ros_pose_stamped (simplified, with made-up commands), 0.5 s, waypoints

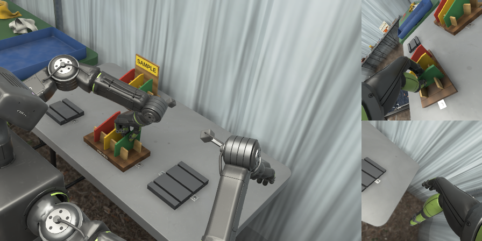R 417 -444 243, 0 -1 -100, 100 -1 0, 96, tips 15 -12 123, 21 106 124, 4 106 125, -13 107 122, -28 104 102. L 476 37 85, -5 7 -100, -4 -100 -7, 0, tips 15 -39 124, 23 -54 125, 7 -54 125, -10 -43 56, -22 -42 51. Base. Camera -253 -701 945, 65 47 -60, 64 -76 11
right_pose: {position: {x: 0.4173, y: -0.4442, z: 0.2435}, orientation: {x: 0.711, y: 0.704, z: -0.002, w: 0.002}}
right_gripper: {position: 0.0960}
right_thumb: {thumb_x: 0.0150, thumb_y: -0.0120, thumb_z: 0.1231}
right_index: {index_x: 0.0211, index_y: 0.1056, index_z: 0.1242}
right_middle: {middle_x: 0.0040, middle_y: 0.1063, middle_z: 0.1253}
right_ring: {ring_x: -0.0125, ring_y: 0.1067, ring_z: 0.1216}
right_little: {little_x: -0.0281, little_y: 0.1043, little_z: 0.1022}
left_pose: {position: {x: 0.4763, y: 0.0369, z: 0.0847}, orientation: {x: -0.999, y: 0.022, z: 0.024, w: 0.034}}
left_gripper: {position: 0.0000}
left_thumb: {thumb_x: 0.0151, thumb_y: -0.0388, thumb_z: 0.1237}
left_index: {index_x: 0.0233, index_y: -0.0539, index_z: 0.1248}
left_middle: {middle_x: 0.0072, middle_y: -0.0536, middle_z: 0.1247}
left_ring: {ring_x: -0.0104, ring_y: -0.0430, ring_z: 0.0557}
left_little: {little_x: -0.0219, little_y: -0.0418, little_z: 0.0508}
base: {forward: 0.0000, left: 0.0000, turn_left: 0.000}

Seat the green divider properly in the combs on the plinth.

right_pose: {position: {x: 0.4176, y: -0.4443, z: 0.2432}, orientation: {x: 0.711, y: 0.704, z: -0.002, w: 0.001}}
left_pose: {position: {x: 0.4639, y: 0.0374, z: 0.0872}, orientation: {x: -0.999, y: 0.020, z: -0.037, w: 0.032}}
left_thumb: {thumb_x: 0.0192, thumb_y: -0.0662, thumb_z: 0.1108}
left_index: {index_x: 0.0204, index_y: -0.0413, index_z: 0.1192}
left_middle: {middle_x: 0.0050, middle_y: -0.0395, middle_z: 0.1168}
left_ring: {ring_x: -0.0106, ring_y: -0.0433, ring_z: 0.0554}
left_little: {little_x: -0.0214, little_y: -0.0413, little_z: 0.0513}
